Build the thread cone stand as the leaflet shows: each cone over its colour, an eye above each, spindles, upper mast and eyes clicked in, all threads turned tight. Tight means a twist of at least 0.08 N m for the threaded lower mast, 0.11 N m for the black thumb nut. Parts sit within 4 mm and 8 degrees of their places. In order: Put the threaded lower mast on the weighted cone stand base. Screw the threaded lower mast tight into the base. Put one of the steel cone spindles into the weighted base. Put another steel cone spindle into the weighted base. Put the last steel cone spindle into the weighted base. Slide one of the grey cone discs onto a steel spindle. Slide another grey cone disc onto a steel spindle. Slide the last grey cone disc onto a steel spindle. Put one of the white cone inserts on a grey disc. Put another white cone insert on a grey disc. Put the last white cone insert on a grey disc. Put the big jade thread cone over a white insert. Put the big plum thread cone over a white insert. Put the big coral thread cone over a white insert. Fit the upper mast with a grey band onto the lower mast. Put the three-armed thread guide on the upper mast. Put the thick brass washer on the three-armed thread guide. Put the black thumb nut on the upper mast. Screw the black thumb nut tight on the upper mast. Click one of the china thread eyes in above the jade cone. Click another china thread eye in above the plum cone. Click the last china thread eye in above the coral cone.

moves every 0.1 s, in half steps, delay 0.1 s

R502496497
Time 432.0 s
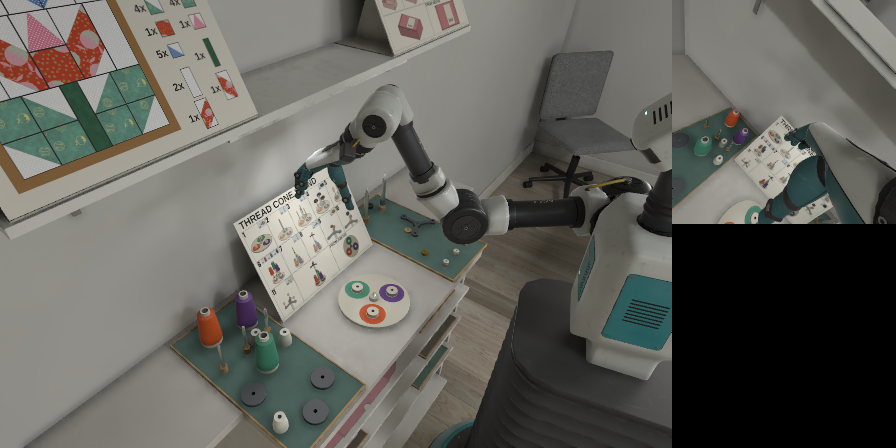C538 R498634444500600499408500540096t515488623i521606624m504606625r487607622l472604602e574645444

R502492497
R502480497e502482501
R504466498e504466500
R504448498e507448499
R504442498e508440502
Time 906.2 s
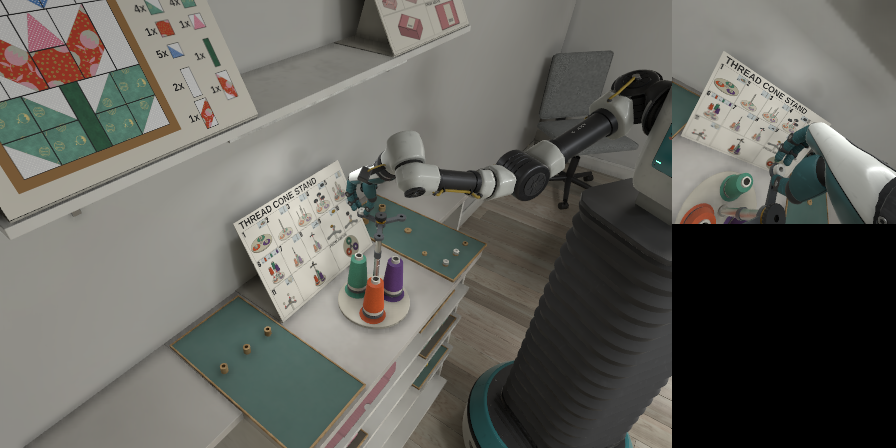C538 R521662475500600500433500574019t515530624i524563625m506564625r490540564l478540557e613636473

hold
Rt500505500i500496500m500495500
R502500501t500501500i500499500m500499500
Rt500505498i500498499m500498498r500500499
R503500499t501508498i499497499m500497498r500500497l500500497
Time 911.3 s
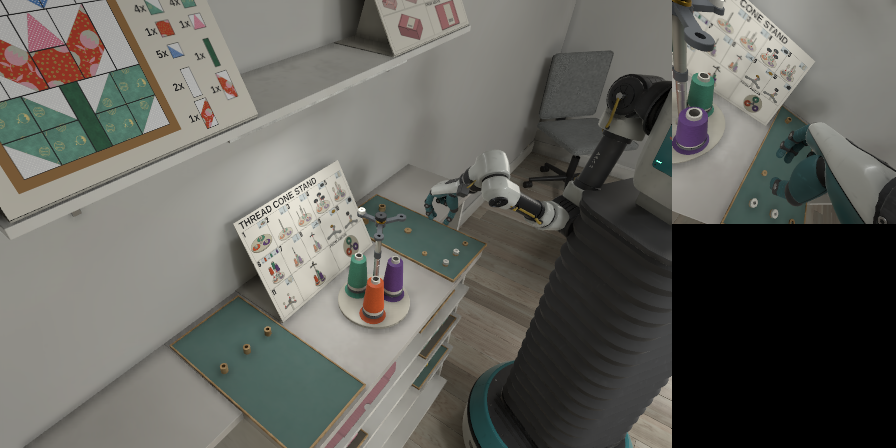C538 R581691502500600500425500566028t515525625i524568625m506568625r490540566l479539560e669681497

R573582553500494500500
R571580550500494500500
R567576545500496500500
R554572538500496500500
R541564528500496500500
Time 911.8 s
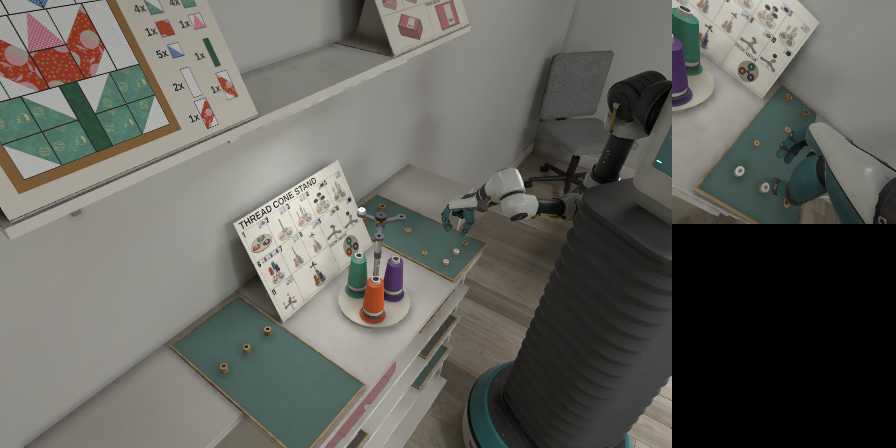C538 R598710514500600500422500562028t515525625i524568625m506568625r490540566l479539560e693681517

R525556517
R510544506
R500526500
hold
hold
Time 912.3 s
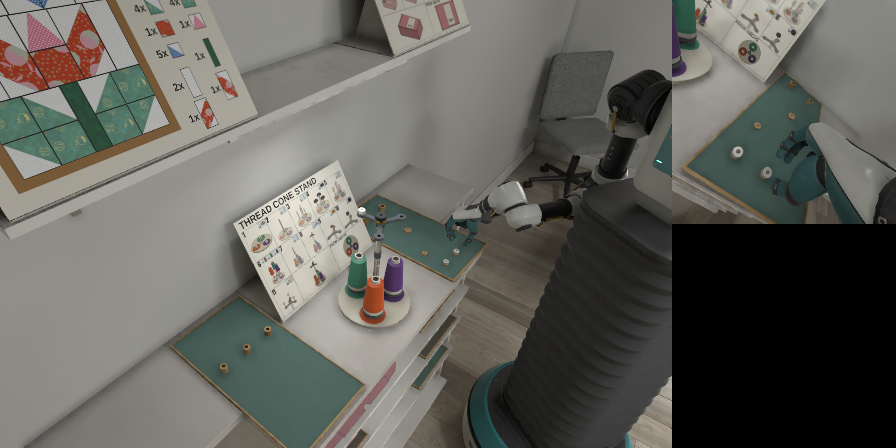C538 R601720517500600500421500561028t515525625i524568625m506568625r490540566l479539560e699679520

R499496497
hold
hold
hold
R496498495
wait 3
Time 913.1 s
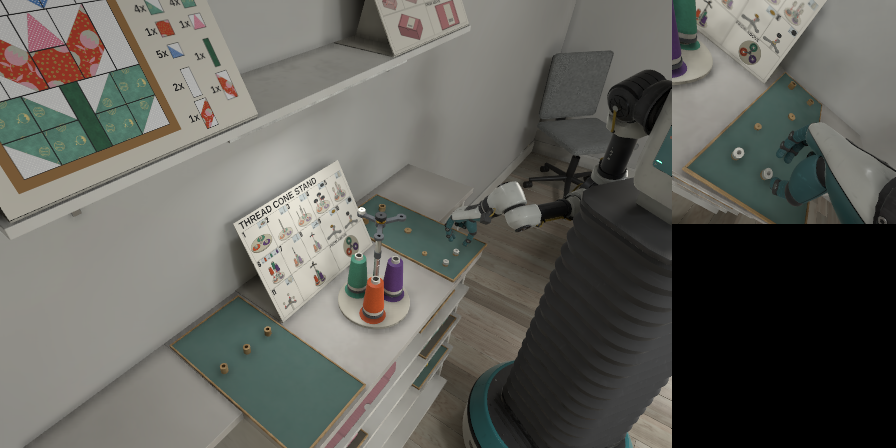C538 R600720516500600500421500561028t515525625i524568625m506568625r490540566l479539560e698679520

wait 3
R498514499
R500532500
R501542498
R501540498
R499534497
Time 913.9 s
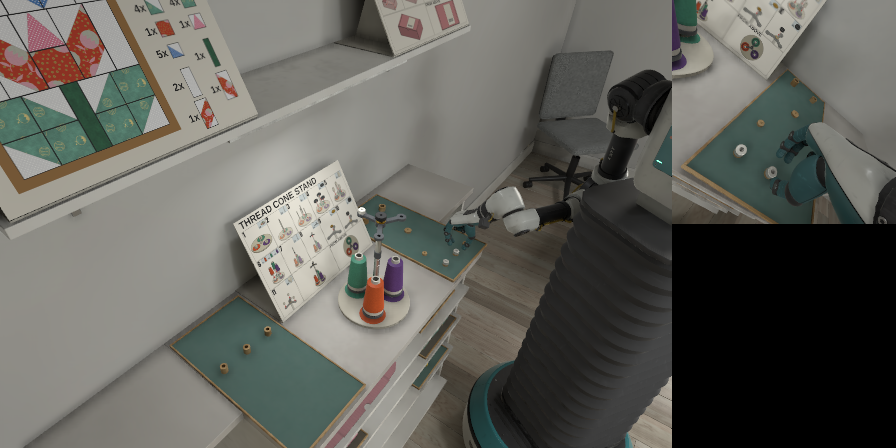C538 R600726517500600500421500561028t515525625i524568625m506568625r490540566l479539560e699679519

R499524497
R499512497
hold
hold
Rt500506500i500496500m500495500
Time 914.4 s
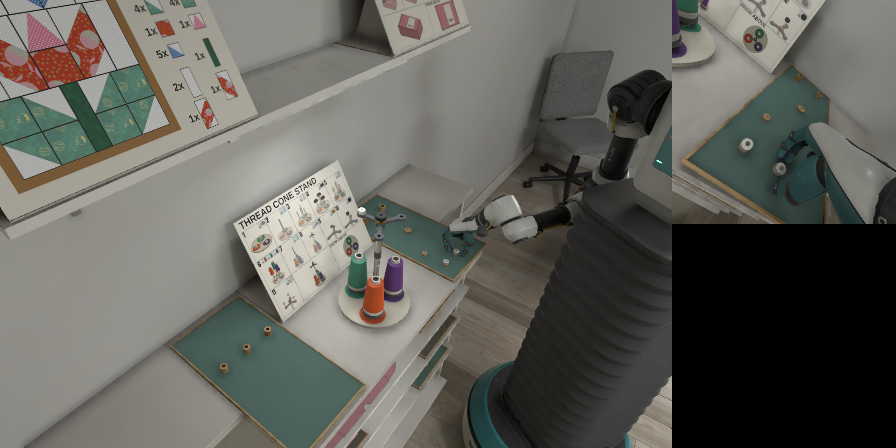C538 R600731516500600500421500561028t515525625i524568625m506568625r490540566l479539560e699679519

hold
Rt500506500i500496500m500495500
Rt500505500i500496500m500495500
Rt500505500i500496500m500495500
Rt500501499i500496500m500495500
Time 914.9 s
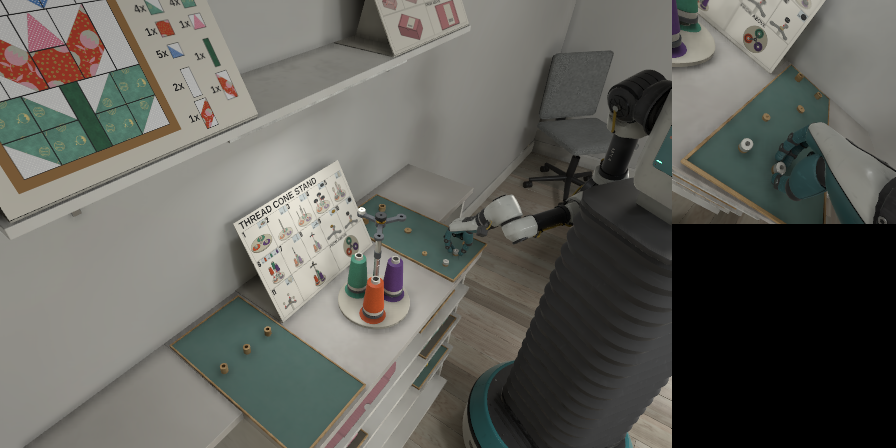C538 R600731516500600500421500561014t515532625i524562625m506561626r490540566l479539560e699679519

Rt500500499i500496500m500499500
Ri500496500
Ri500495500
Rt500504499i499500500m500497499
Rt501509498i499499499m500495498r500501498l500501498
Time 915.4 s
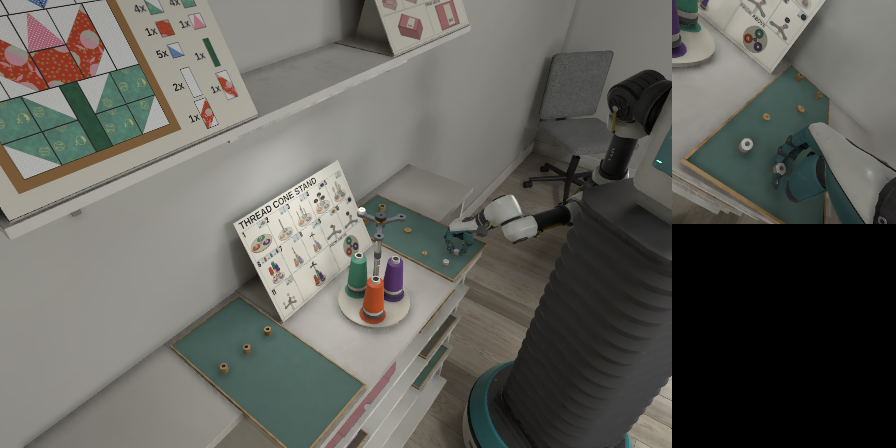C538 R600731517500600500421500561013t515531624i524558626m506560626r490540566l479539560e699679519

Rr500500497l501500497
Rt501507499m500497499r500500497l501500497
Rt500505499i500497499r500500497l500500497
Rr500500497
Rr500500497l500500498
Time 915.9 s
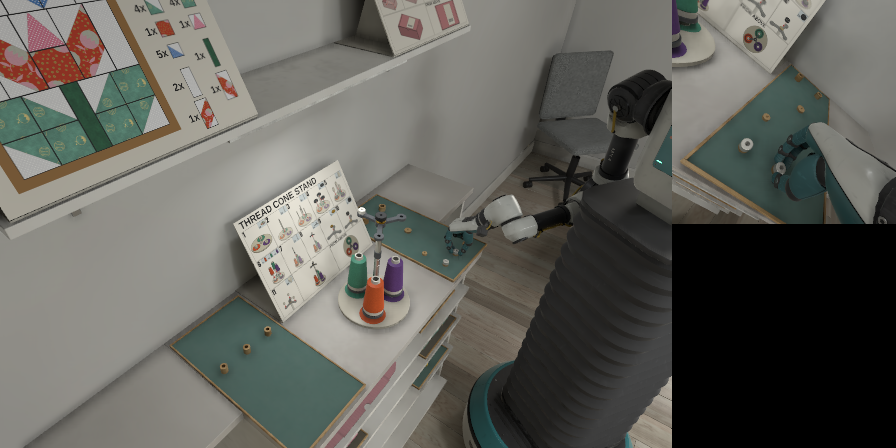C538 R600731517500600500421500561011t515533625i524559625m506559626r490540562l479539555e699679519

hold
Rt500506498r500501498l500501498
R499486497
R499462497
R498432496502498501500r499501499
R494408494
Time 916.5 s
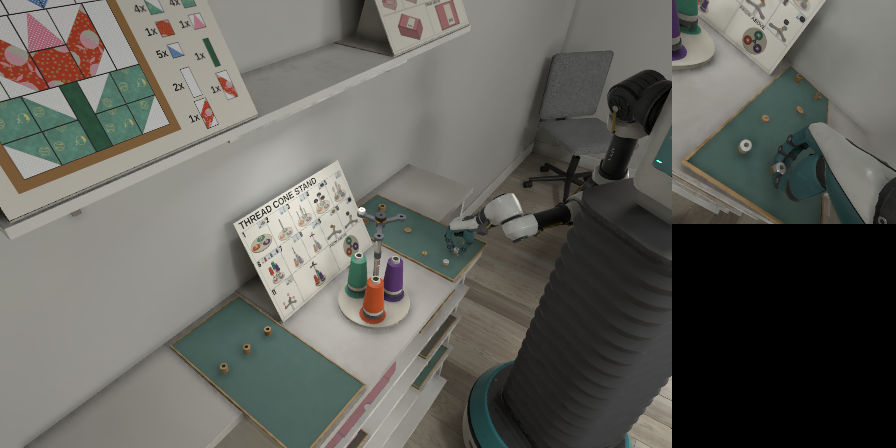C538 R600726516500600500421500561011t515533624i524559625m507559626r490541559l478540553e699679519

R483396486501496498500
R467392472501494498500i499497499m500496498r500501500
R450398458501490498500t501507498r500501499l500501499
R437408446500490500500t501508498i499496499m499495498
R431418440500490500500t500507498i499497499m499496499r500501498
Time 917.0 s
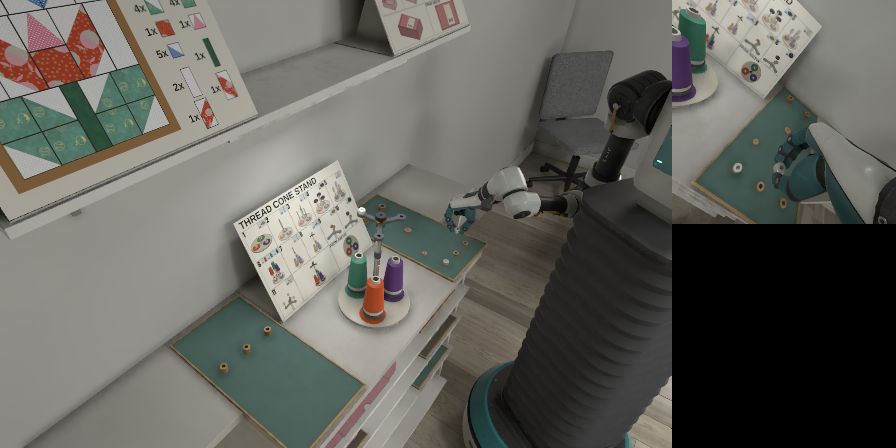C538 R593702511500600500418500557011t515533624i524559625m507559625r490542558l478541553e684682511

R427424438500490500500t500505499i499498499m500497499r500500499
R426422440500490500500r500500501
R428424441500492500500l501499501
R429422439500492500500
R427424438500490500500
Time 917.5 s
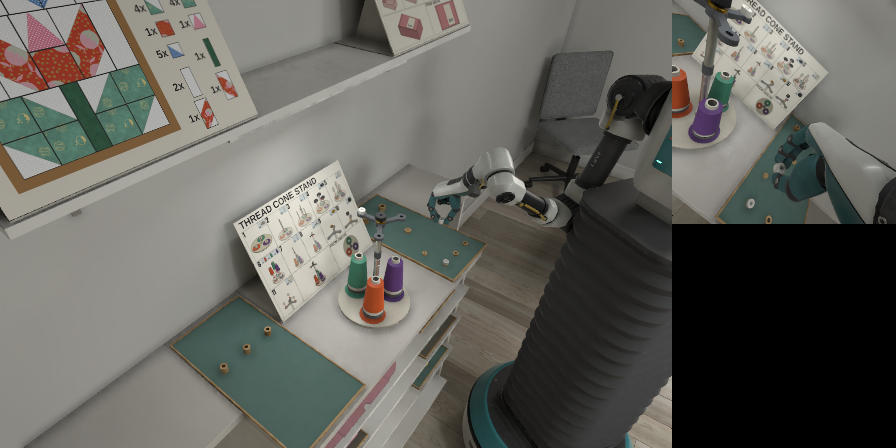C538 R575684496500600500414500550012t515532624i523559625m507559625r490542558l478541553e659679491

R427424438500490500500
R429424439500490500500
R431422440500490500500
R433426444502490501500
R437434446499492502500
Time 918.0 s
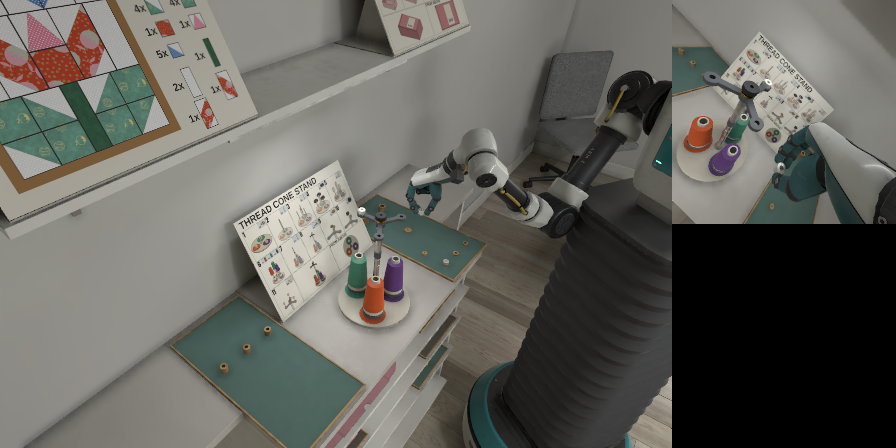C538 R557665481501600501410500543012t515532624i523559625m507559625r490542558l479541553e638665477

R444444449499492502500
R457468462t500507498
R474498473
R487514486
R499510495
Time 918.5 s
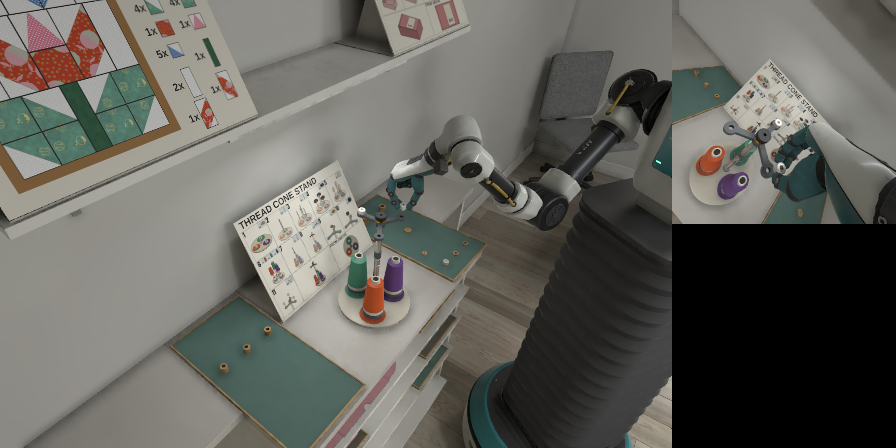C538 R545658472500600501408500539011t515533624i523559625m507559626r490542558l479541553e631657472

hold
hold
hold
hold
Rt500505499i500498500
hold
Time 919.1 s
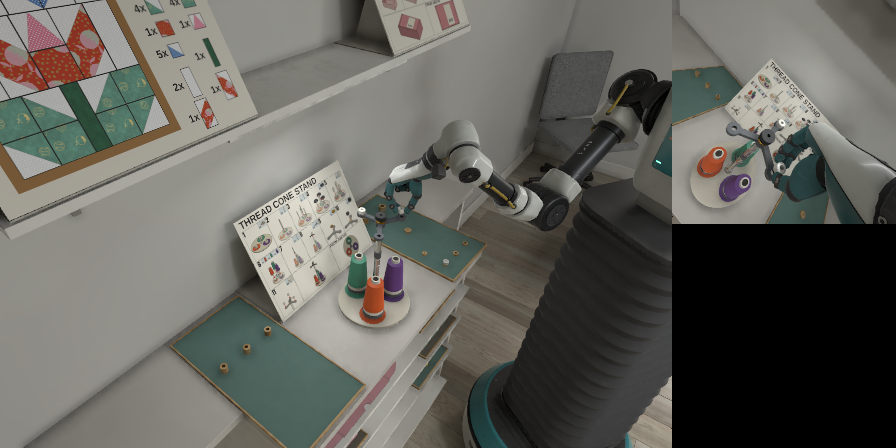C538 R545659472500600500408500539011t515533624i523559625m507559626r490542558l479541553e631658473

R505496499
hold
R505496499
hold
hold
hold
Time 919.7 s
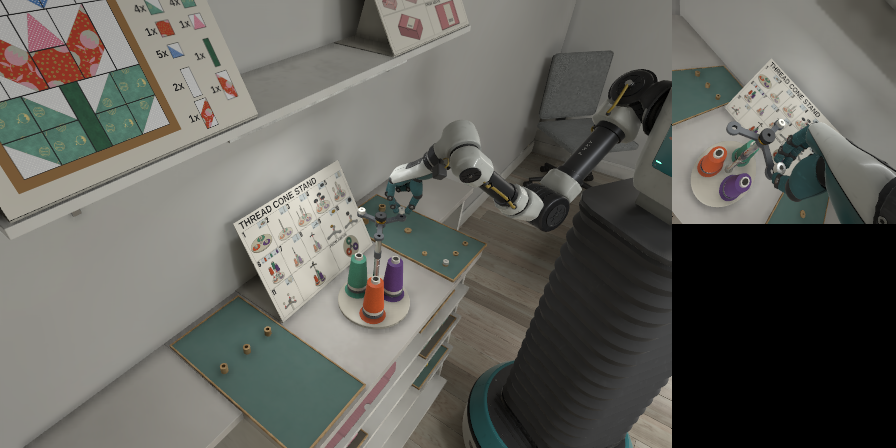C538 R545659472500600500408500539012t515532624i524559625m507559626r490542558l479541553e631658472

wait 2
R504500498
R505504496
R505506496
R504506498
R501506498
R501506498
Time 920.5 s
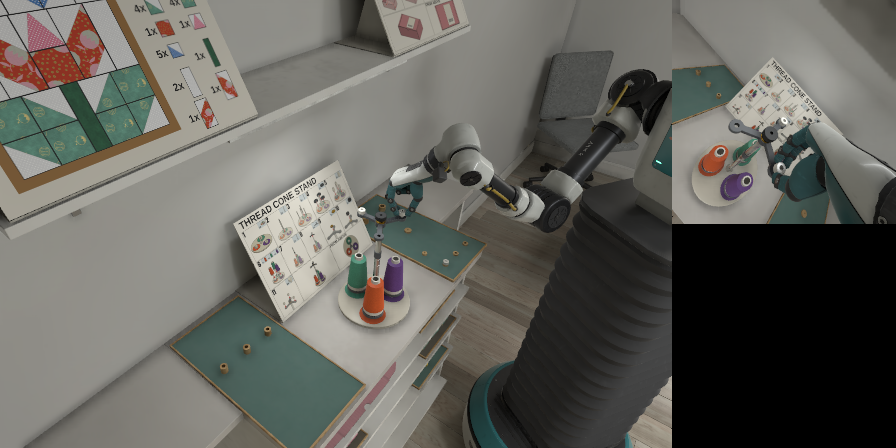C538 R546661471500600500408500539012t515532624i524559625m507559626r490542558l479541553e632659472

R503502499
hold
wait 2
R503498499t500513496i499495498m499493497r500500501l500500501
R503500499i499494498
Rt500504499i500498499m500498499r500500499l501500500
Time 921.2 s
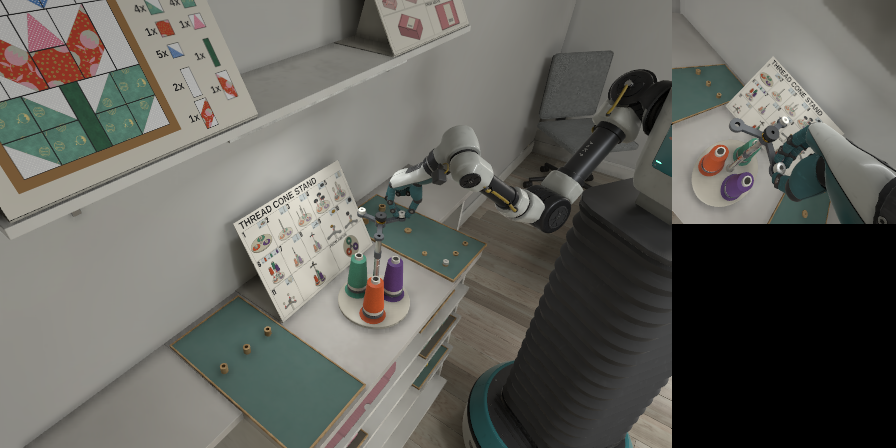C538 R546662471500600500408500539010t515533624i524559625m506559625r490542559l478541553e633659473

Rt500498500i500502500m501502500r500500499l500500499
Rt500496500i500504500m501504500
Rt500496500i500505500m500504500
hold
Rt501499500i500503501
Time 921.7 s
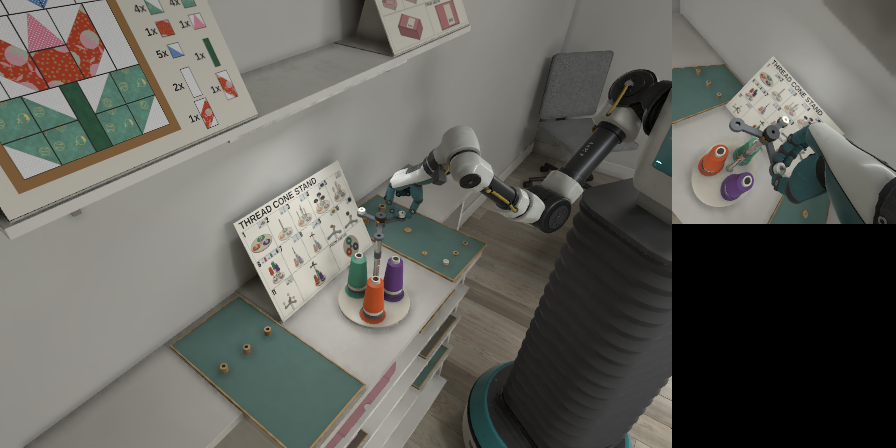C538 R546662471500600500408500539018t515529624i523561624m507562625r490542558l478540553e633659473

R503496499i500503501
R503494499
R503488499i500503501
R504480498
R506476497t500501500m500501500r500500502l500500502
R508480493r500500503l501498503
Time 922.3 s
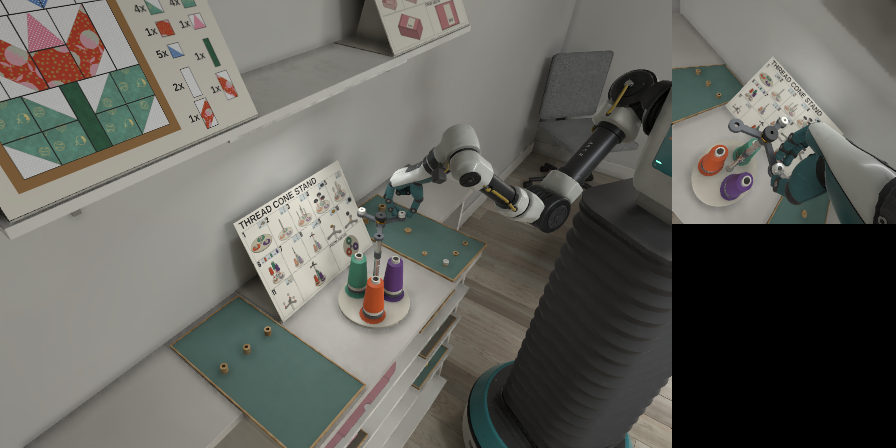C538 R546660471500600500408500539020t515528624i523565626m506563625r490542558l478540553e632658472

R507488495i500499500r500500504l501498503
R506494497r500500503l501499503
hold
Rt500505500i500494500m500495500r500498504l500500503
hold
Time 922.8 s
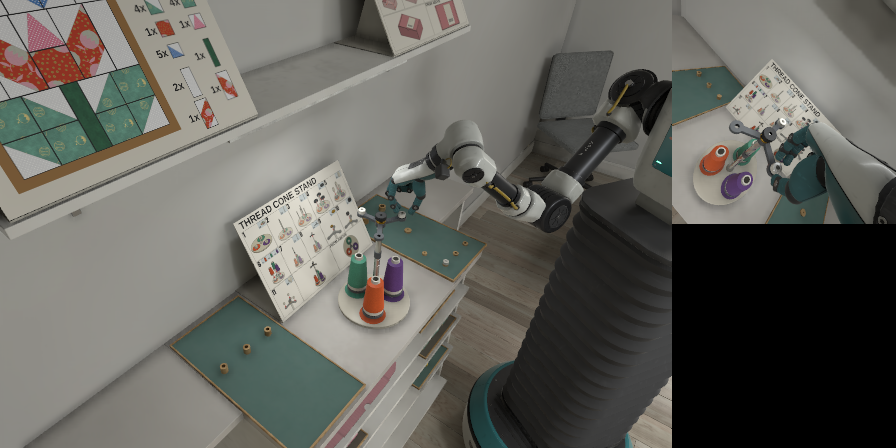C538 R547659471500600500408500539019t515529624i523564626m506564625r490542563l479539557e632658471

Ri500493500m500495500
Rt499504500m500496500
Rt500504499i500496499m500497499
Rt501515495i499492497m499492497r500501498l501501498
R503500499t500501500i500501500m500499500r500501500l500501500
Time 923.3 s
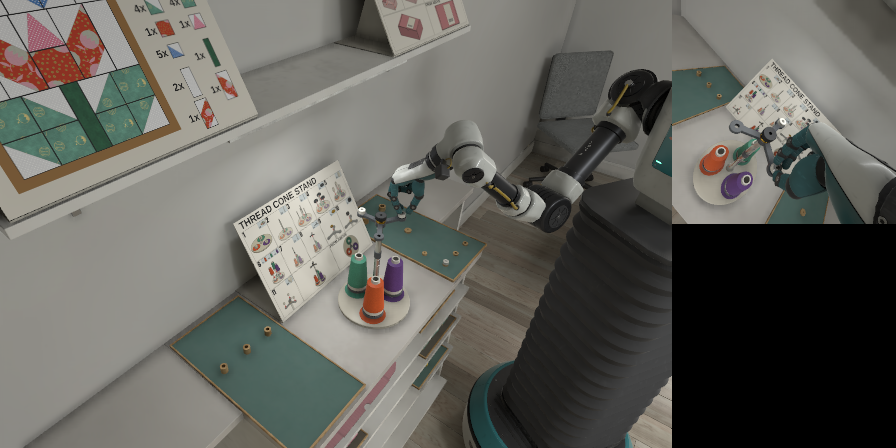C538 R547659471500600500408500539003t515537624i523555625m506556625r490540566l478539559e632658471

R503506499l500500501
R503512499r500500501
R504516498t500498501m500502501
R504524498
R504528498
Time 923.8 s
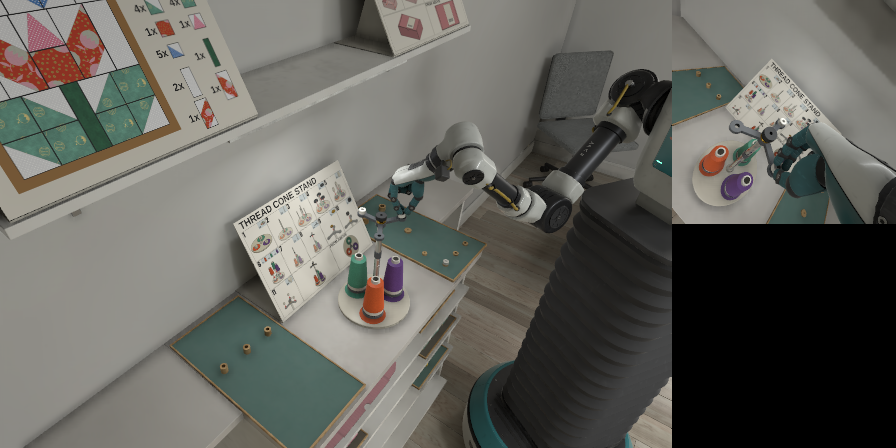C538 R546660471499600500408499539002t515537624i523554625m506554624r490541566l478539560e633659472

R504532498i501503501m500503502
Ri502505501m500504502
Ri502506502
R502530497501498494500m501506503
Ri502507503
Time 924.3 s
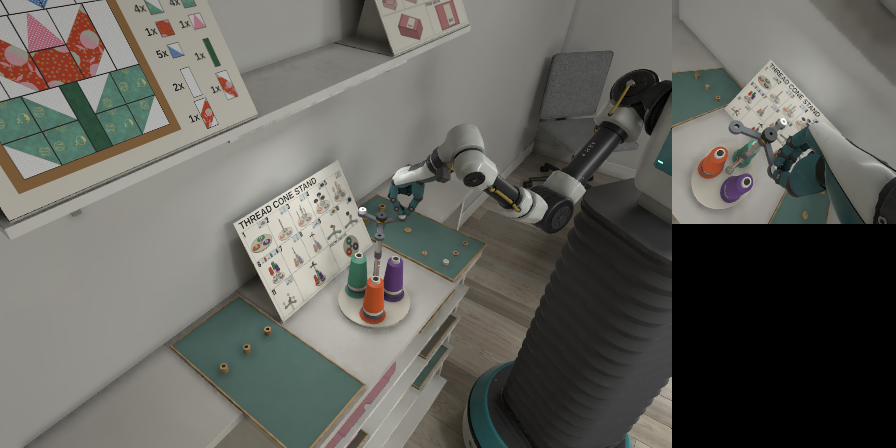C538 R546660471497600500408497539001t515537624i523553624m506554624r490541566l478539560e633659472

R505526496i502508503m501507503
R505516496m500507504
R502506497i502509504m500507504
R500498496m500506503
R502494497t500494500i501514502m500512502
R501494498t500492500i501517501m500515501
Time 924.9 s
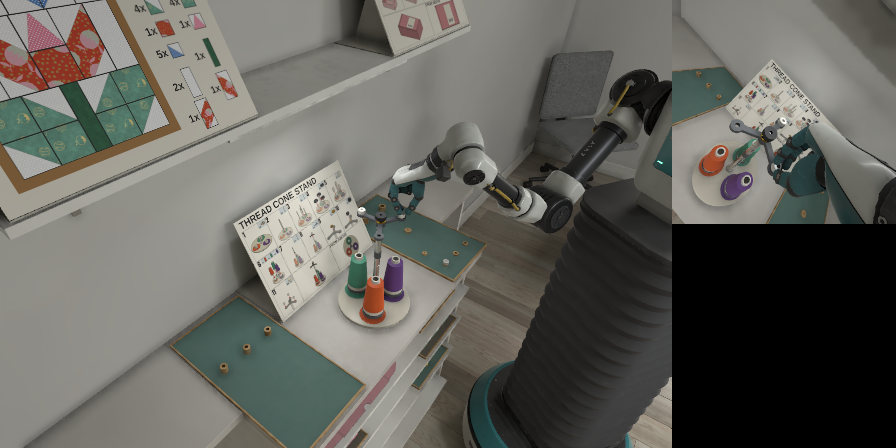C538 R547659471499600500408499539006t515537624i524558627m506558626r490541566l478539560e632658472

Ri500508499m500513501
Ri499498498m500503499
R504496498i499494499m500495499
R500502500i499496499m500493499
R496510502
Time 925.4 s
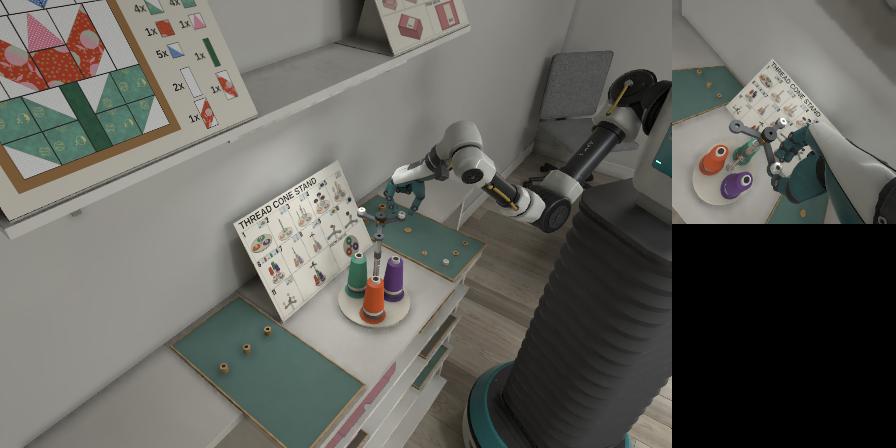C538 R546659471500600500408500538022t515529624i524566626m506568626r490541566l478539560e632658472

R496514502i500499500m500498499
R500512500
R504506498
hold
hold
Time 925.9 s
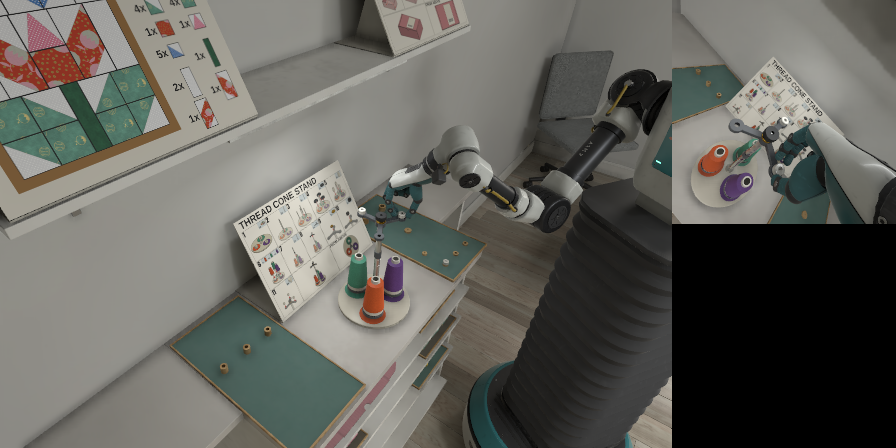C538 R545662471500600500408499539020t515529624i524564626m506564625r490541566l478539560e633659473

Rt500505500i500494500m500496500
hold
Rt500505500i500493499m500495500
Rt500499499i500493499m500495500
Ri500494499m500495500
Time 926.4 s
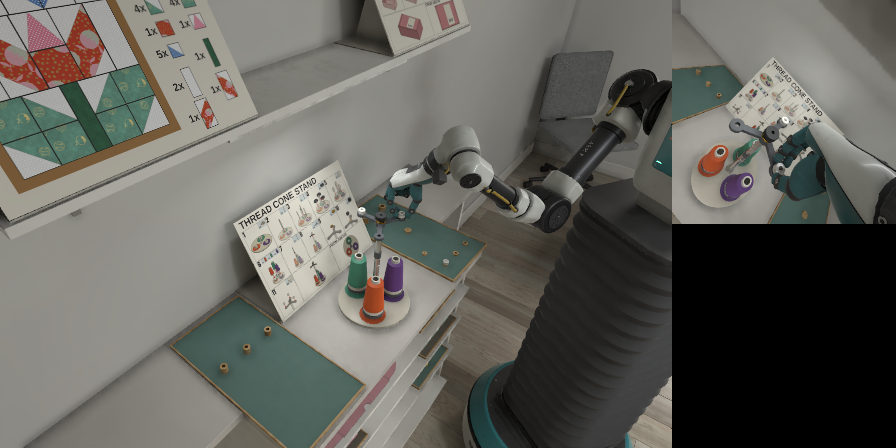C538 R546662471500600500408499539012t515532625i524559626m506560625r490541566l478539560e633659473

Rt500506498i499499499m500500499
Rt501512498i499498499m500499499r500500497l501501498
hold
Rm500498499r500500497l501500497
Rt501508498m500497498r500500497l500500498
